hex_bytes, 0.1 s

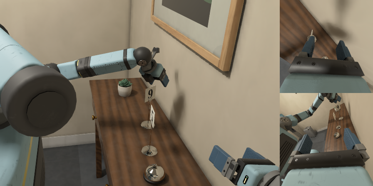R 236 395 503, -39 7 92, 89 29 36, 94. L 111 483 1123, 47 78 41, 78 -16 -60, 64. Camera 740, 2 44 90, 100 -5 0

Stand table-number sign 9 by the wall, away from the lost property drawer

80080080180080080000080080381A8427EF88551B
